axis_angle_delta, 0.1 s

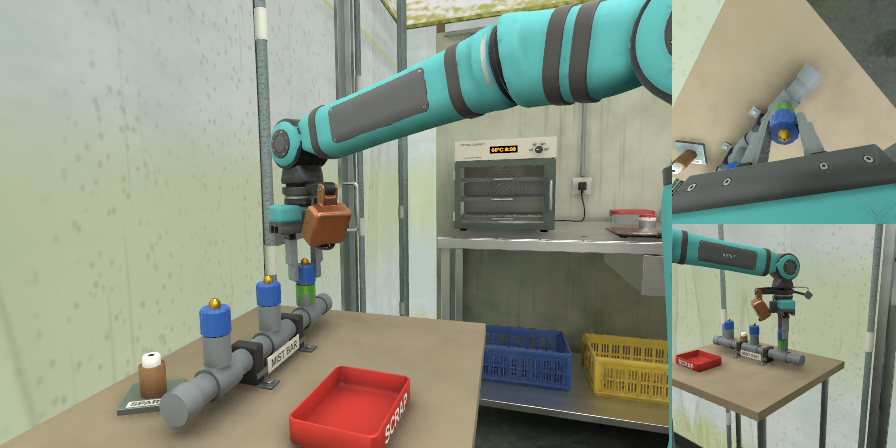R 619 -158 114, 0 0 -100, -46 -89 0, 35. Camera 192 473 277, 49 -86 -10, -87 -49 -3

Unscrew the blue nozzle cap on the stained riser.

position: 0.0 0.1 0.0; rotation: 0.01 0.02 -1.00 3.5; gripper: 4.6
